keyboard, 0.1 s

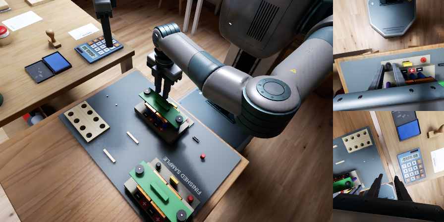R -176 466 632, 1 100 0, -31 0 95, 42. L 30 612 509, 0 100 0, 71 0 -71, 30. Camera 662, 7 82 57, 100 -8 0

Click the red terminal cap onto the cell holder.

L> d3 r17 s6 z3
